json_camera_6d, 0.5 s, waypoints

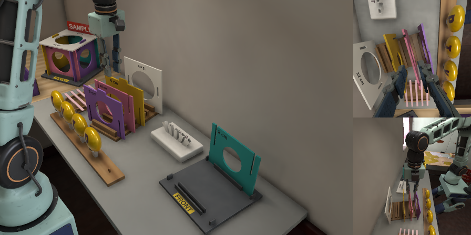R -211 -163 1045, -2 81 58, -62 45 -65, 28. Base. Camera 718, 2 -82 -58
{"arm": {"position": [-0.211, -0.163, 1.045], "rotation": [0.787, 0.373, -0.491, -0.616, 0.446, -0.650], "gripper": 0.028}, "base": [0.000, 0.000, 0.000]}

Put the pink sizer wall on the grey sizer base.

{"arm": {"position": [-0.216, -0.121, 1.080], "rotation": [0.787, 0.373, -0.491, -0.616, 0.445, -0.650], "gripper": 0.029}, "base": [0.000, 0.000, 0.000]}
